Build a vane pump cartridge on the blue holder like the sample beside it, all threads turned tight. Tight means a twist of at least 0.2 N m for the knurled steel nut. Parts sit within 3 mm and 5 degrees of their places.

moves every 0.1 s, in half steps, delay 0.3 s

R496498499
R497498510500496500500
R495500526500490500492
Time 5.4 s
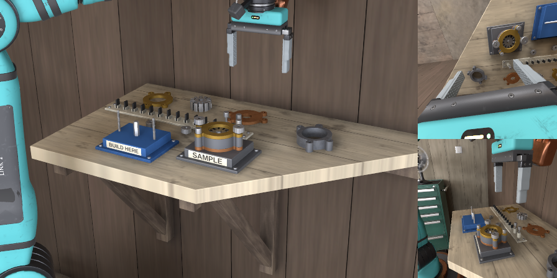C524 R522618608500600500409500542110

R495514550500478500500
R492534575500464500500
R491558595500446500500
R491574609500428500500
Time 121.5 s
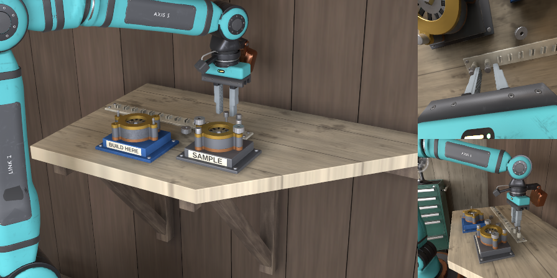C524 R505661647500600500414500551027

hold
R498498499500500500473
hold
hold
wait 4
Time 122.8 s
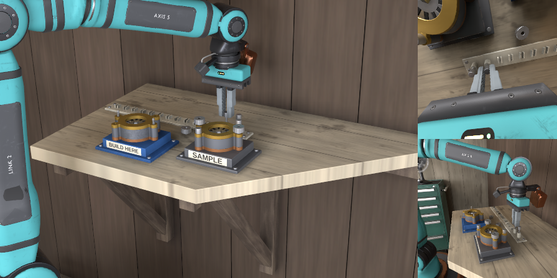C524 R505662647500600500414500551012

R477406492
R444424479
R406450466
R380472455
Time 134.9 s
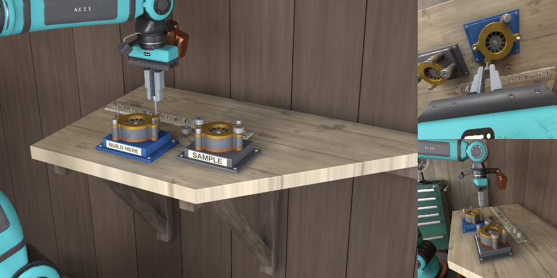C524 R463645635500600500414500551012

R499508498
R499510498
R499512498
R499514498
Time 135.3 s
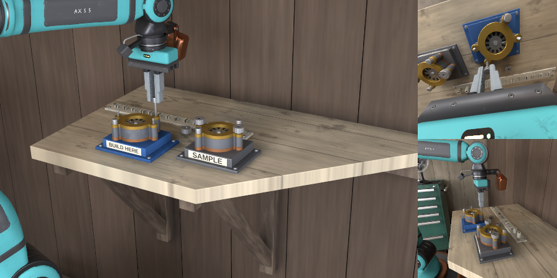C524 R463646635500600500414500551012

R499514498
R499514498
R499512498
R501512498
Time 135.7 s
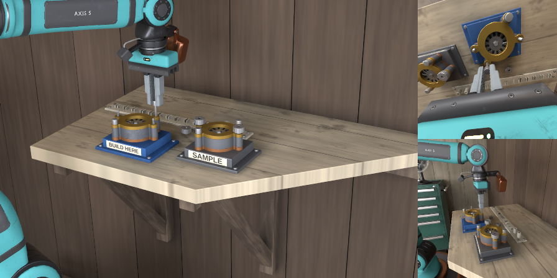C524 R463648635500600500414500551012

R501512498
R499512498
R499514498
R499514498
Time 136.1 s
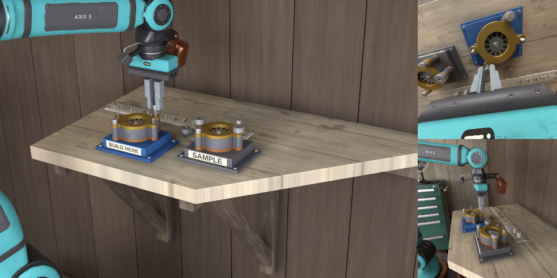C524 R463651635500600500414500551012

R499514498
R499510498
hold
hold
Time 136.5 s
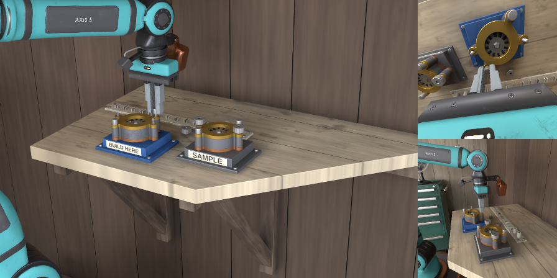C524 R463653635500600500414500551012

hold
R501498498500500500514
hold
hold
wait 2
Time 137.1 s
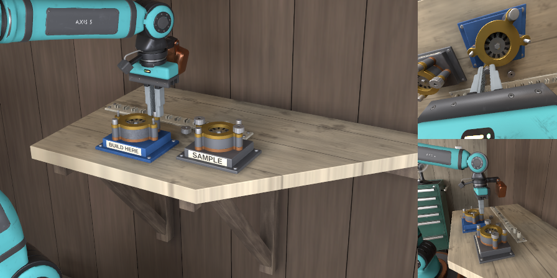C524 R463655635500600500414500551012

hold
hold
hold
R500496500
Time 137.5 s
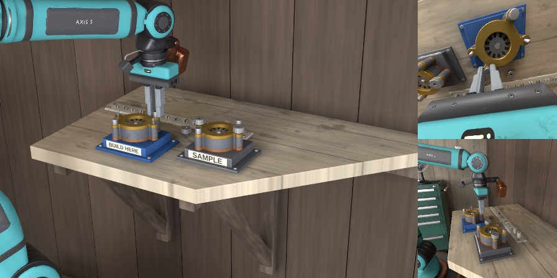C524 R463655635500600500414500551024

R511486507500498500500
R526476519500494500518
R556476540500488500500
R578490558500482500500
R583526560500480500500
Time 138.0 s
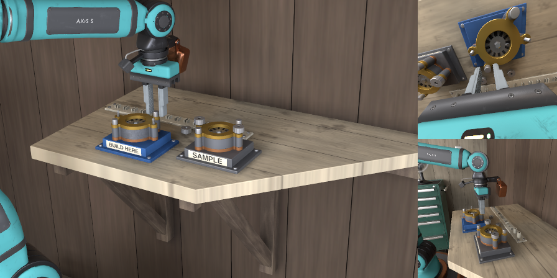C524 R464654636500600500414500550028

R571562552500480500500
R544582530500484500500
R519578513
R503554503
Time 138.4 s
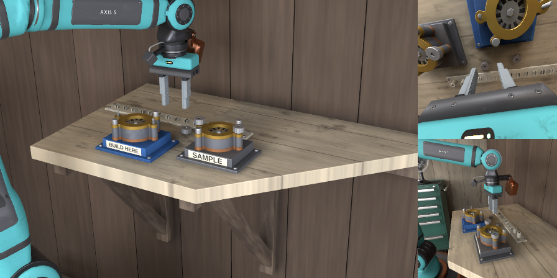C524 R476654645500600500409500542044

hold
hold
hold
hold
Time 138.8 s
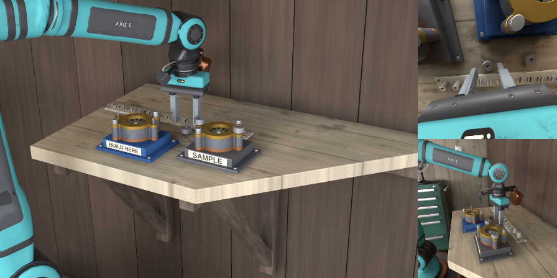C524 R480666647499600500407500536044

R500508500
R500518500
R500524500
R498522499
R499516498
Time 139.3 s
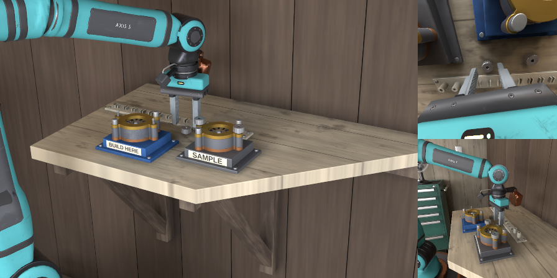C524 R480668648500600500407500536044

R499512498
hold
R498502499
hold
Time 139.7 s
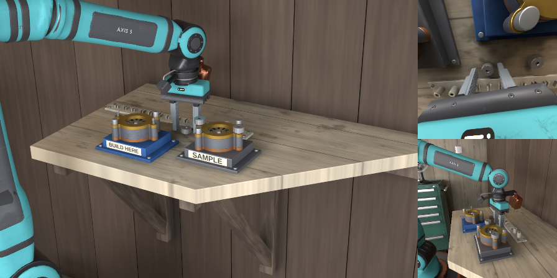C524 R480671648500600500407500536044

hold
hold
R498498499500500500468
hold
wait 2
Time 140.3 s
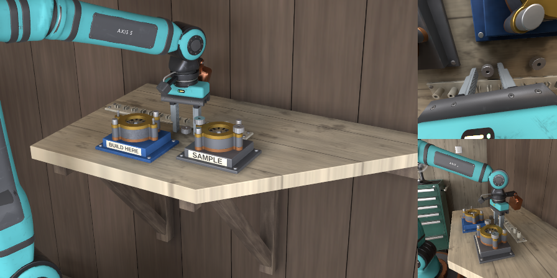C524 R480672648500600500407500536044

R499494498501498498500
R499474498501484498500
R497452497500466500500
R492428498500442500500
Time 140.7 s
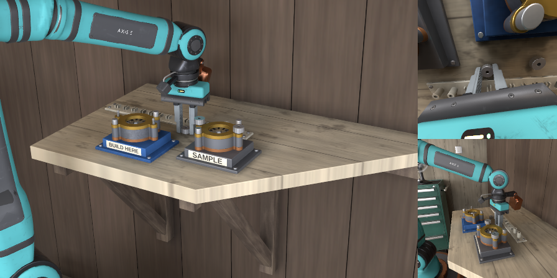C524 R480672648500600500407500536024

R486416496500426500500
R481412495500414500500
R475418491500410500500
R470428490499408502500
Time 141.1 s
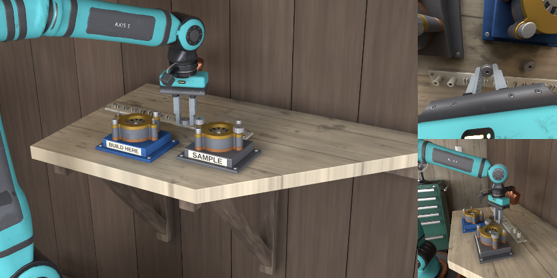C524 R480665648500600500401500515024

R462438488499406502500
R454448486499406502500
R446458484500406500500
R441470482500408500500
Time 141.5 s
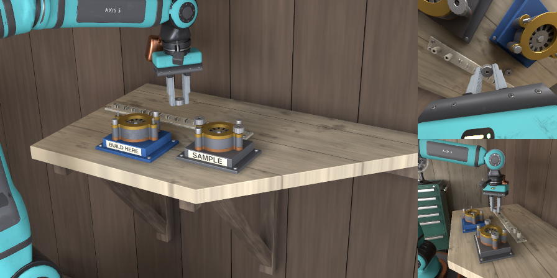C524 R475651646500600500407500463024

R437480479500408500500
R433492478500408500500
R431498479499406502500
R427504478499406502500
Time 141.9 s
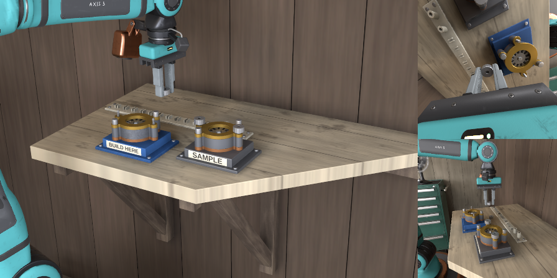C524 R467645644500600500440500420024

R425508478499406502500
R422512475500410500500
R420516474500416500500
R432520477500432500500
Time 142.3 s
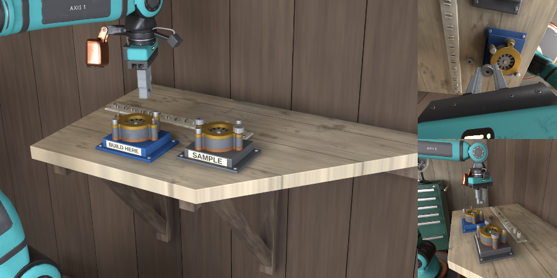C524 R455645641500600500491500400024

R446524484500450500500
R470518490499472502500
hold
R497500497500496500500
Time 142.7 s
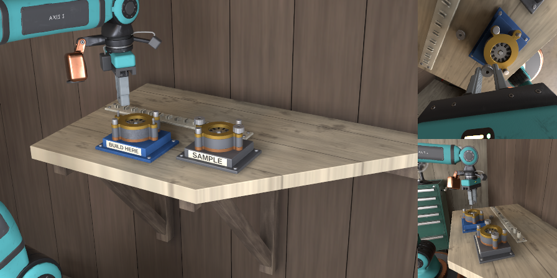C524 R442648637500600500537500407024

hold
hold
hold
R500500500
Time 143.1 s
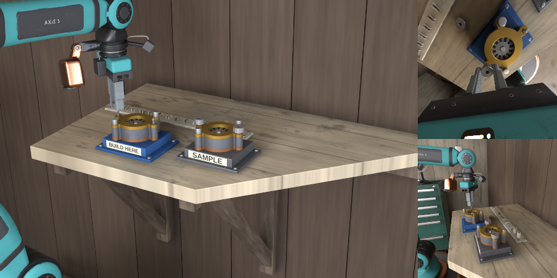C524 R440650636500600500545500411024

R498504499
R498508499
R498510499
R499512498
R501512498
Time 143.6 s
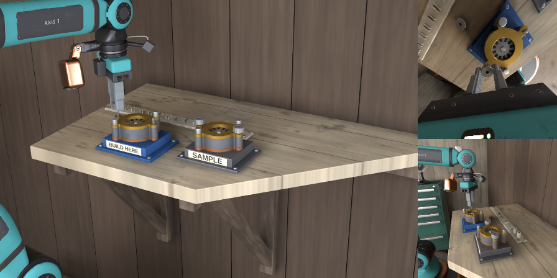C524 R440650636500600500545500411024

R499512498
R500510500
hold
hold
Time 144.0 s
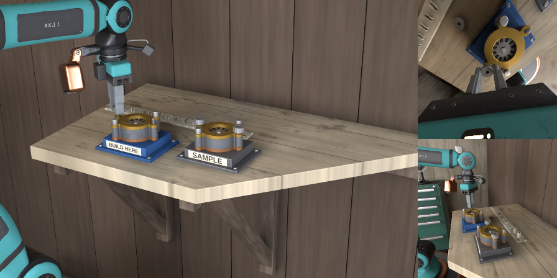C524 R440653636500600500545500411024

hold
R499500498502514501500
R499500498502544501500
R499502498502574501500
R499502498500590500500
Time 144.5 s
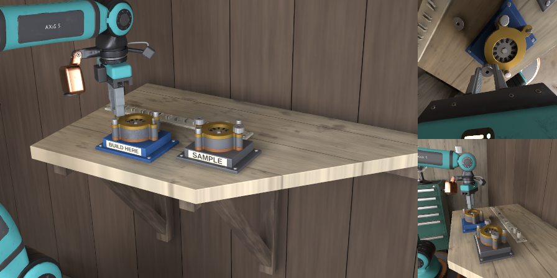C524 R440654636500600499545499411024

R499502498500596500500
R499500498500598500500
R499500498500600500500
R499502498500600500500
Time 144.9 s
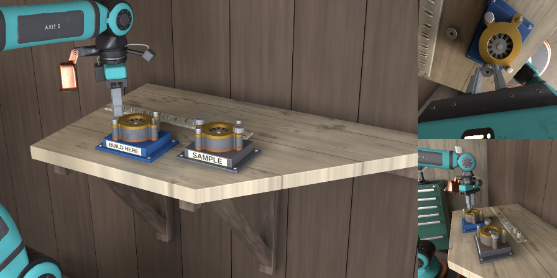C524 R440654636500600500513500401024

R499502498500598500500
R499500498500598500500
R499502498500598500500
R499500498500598500500
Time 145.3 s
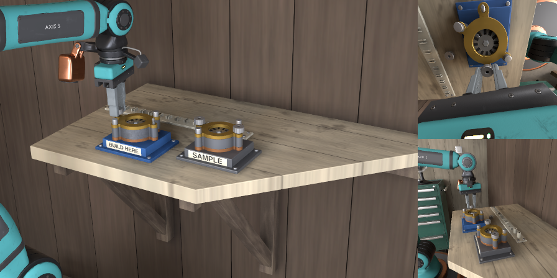C524 R440654636500600500457500410024

R499502498500598500500
R499502498500598500500
R499500498500600500500
R499500498500600500500
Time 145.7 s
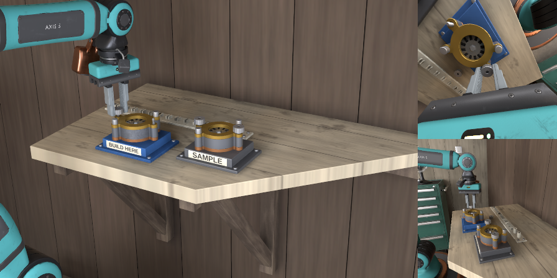C524 R440654637500600500415500447024

R497500497500598500500
R497502497500598500500
R497500497500598500500
R497500497500600500500
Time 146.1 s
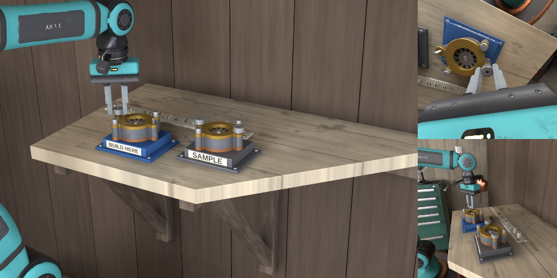C524 R440654637500600500400500501024

R497500497500598500500
R497502497500598500500
R497502497500598500500
R497500497500600500500
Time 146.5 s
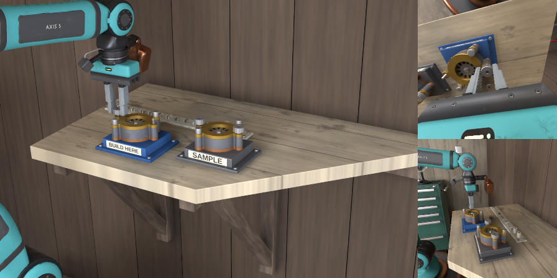C524 R440654637500600500416500555024

R497500497500600500500
R497500497500598500500
R497502497500598500500
R497502497500598500500
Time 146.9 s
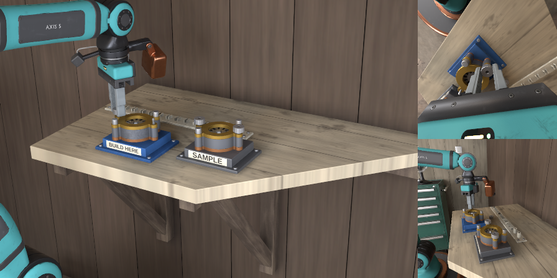C524 R440654636500600500459500591024

R496500499500598500500
R496500499500598500500
R496502499500598500500
R496502499500600500500
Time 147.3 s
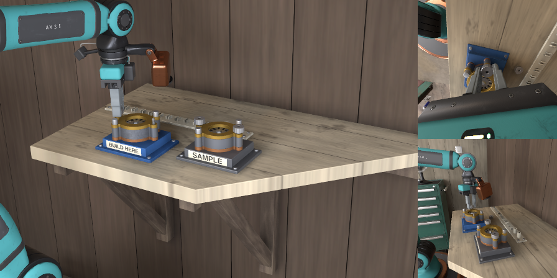C524 R440654636500600500515500599024

R496502499500600500500
R496500499500598500500
R496500499500598500500
R496500499500598500500
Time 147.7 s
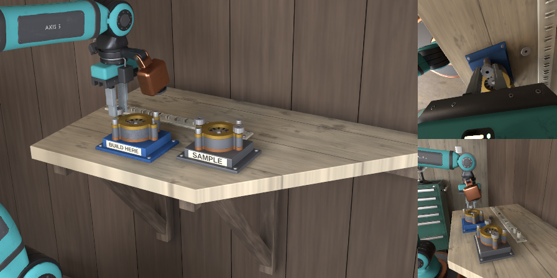C524 R440654636500600500566500575024

R496502499500598500500
R498502499500598500500
R498502499500598500500
R498500499500590500500
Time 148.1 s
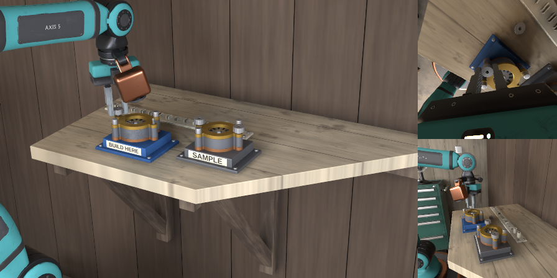C524 R440654636500600500596500527024

R498500499500562500500
hold
hold
hold
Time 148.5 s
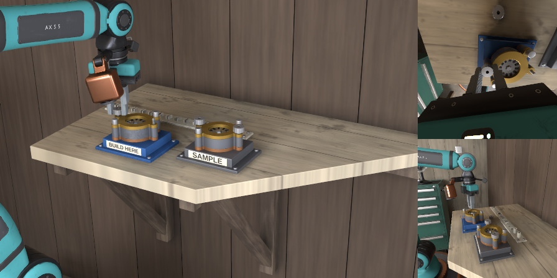C524 R440654636500600500596500472024

hold
R498500499500484500510
R498500499500464500500
R498500499500428500500
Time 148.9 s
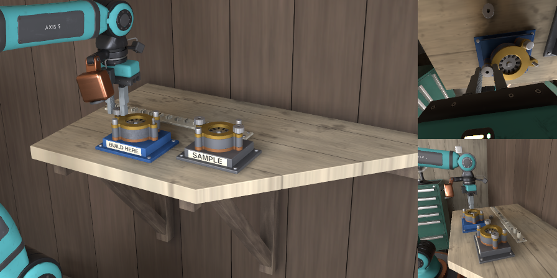C524 R440654636500600500591500459024

R499500498500396500500
R501500498500372500500
R501498498500364500500
R500498500500362500500
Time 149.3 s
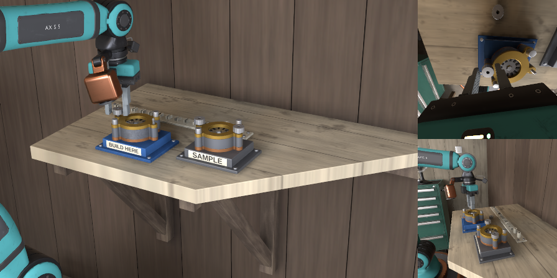C524 R440654636500600500599500483034

R498498499500362500500
R498498499500362500500
R499498498500362500500
R501498498502362501500
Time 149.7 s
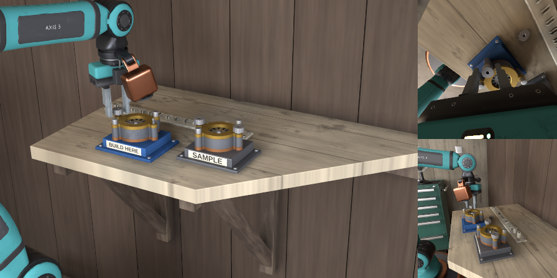C524 R440654636500600500581500558034

R501498498502362501500
R499498498502362501500
R499498498500362500500
R499498498500362500500
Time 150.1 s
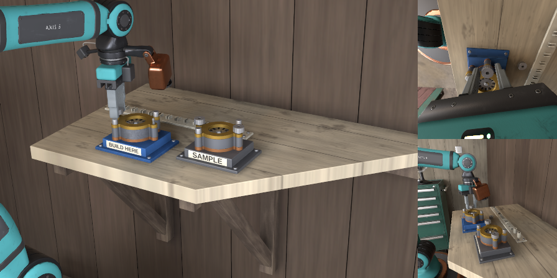C524 R440654636500600500514500599034

R501498498500362500500
R500498500502362501500
R500498500502362501500
R499498498502362501500
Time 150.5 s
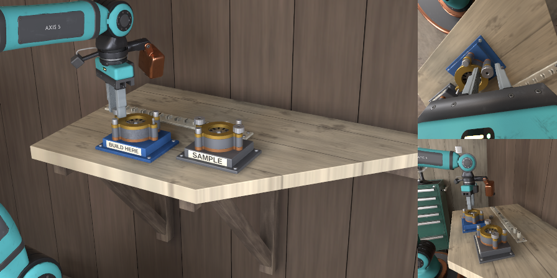C524 R440654636500600499438500579034

R499498498500362500500
R499500498500362500500
R500500500500362500500
R501500498500362500500
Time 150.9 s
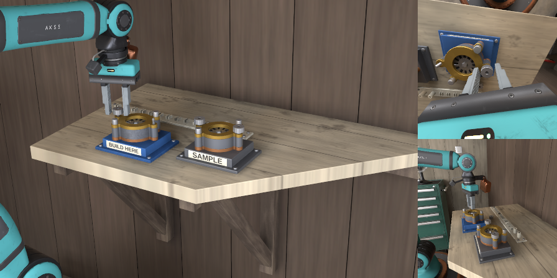C524 R440654636500600500400500509034

R501498498500362500500
R501498498500362500500
R500498500500368500500
R500498500500406500500
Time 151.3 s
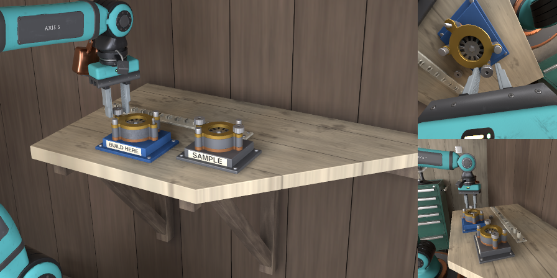C524 R440654636500600500424500434034

hold
R499498498498484499500
hold
hold
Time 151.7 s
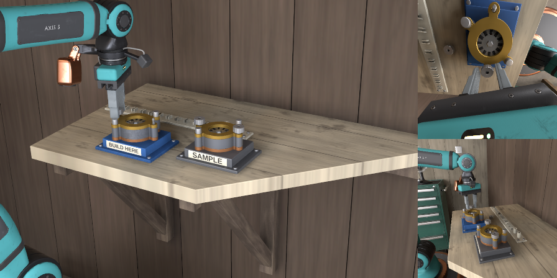C524 R440654636500600501483501401034

hold
R500498500500500500478
hold
hold
hold
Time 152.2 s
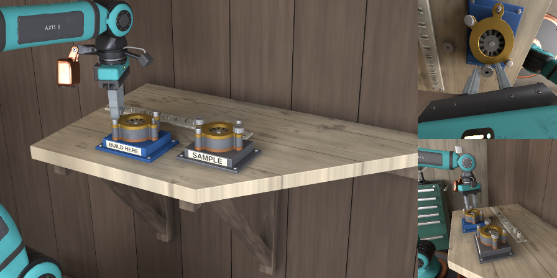C524 R440654636500600500487500401034

R499498498500526500500
R499498498502570501500
R499498498502610501500
R499498498502632501500
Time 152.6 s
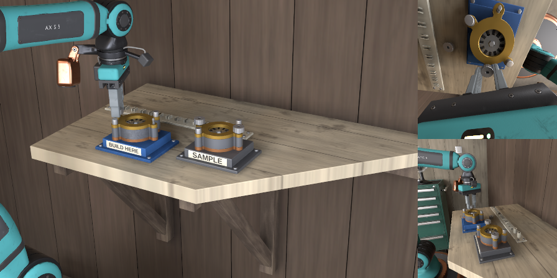C524 R440654636500600500486500401025

R499498498500640500500
R499498498500644500500
R499498498502644501500
R499498496502644501500
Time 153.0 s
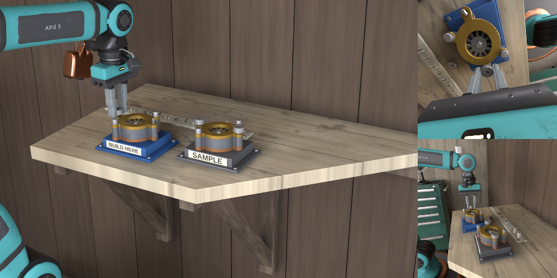C524 R440654637500600500432500426025

R499498496500644500500
R497498495500644500500
R497498495500644500500
R497498497500642500500
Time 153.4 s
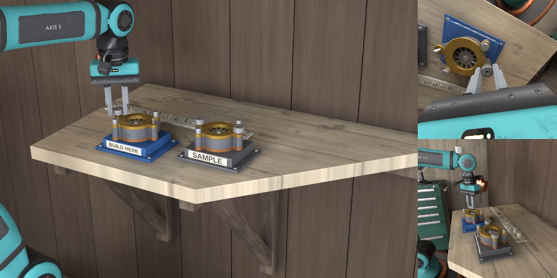C524 R440654637500600500400500501025

R497498497500642500500
R497498497500644500500
R497498497500644500500
R497498497500644500500
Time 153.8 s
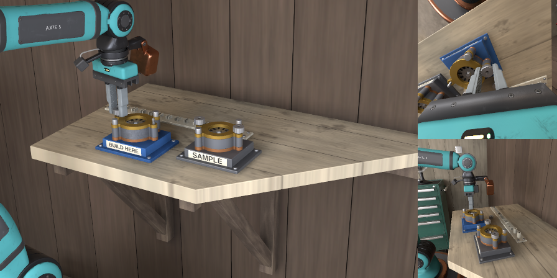C524 R440654637500600500433500574025

R497498497500644500500
R497498497500644500500
R496498499500644500500
R496498499500642500500
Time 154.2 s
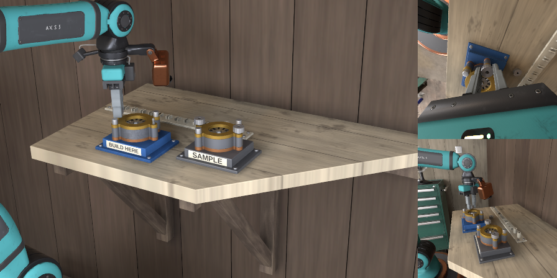C524 R440654636500600500510500599025

R496498499500642500500
R496498499500642500500
R496498499500644500500
R496498499500644500500
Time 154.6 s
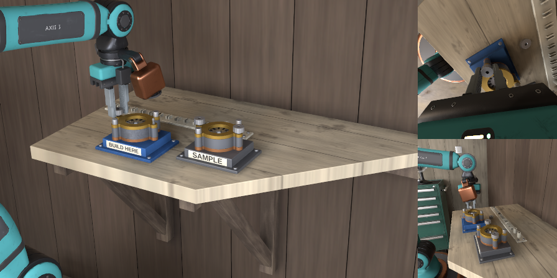C524 R440655636500600500581500559025

R498498499500620500500
R498498499500574500500
hold
hold
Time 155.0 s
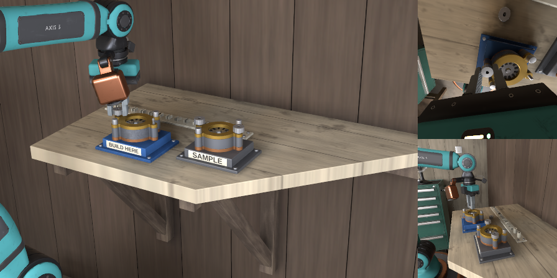C524 R440655636500600500598500481025

R498496499500502500500
hold
hold
R498496499500484500510
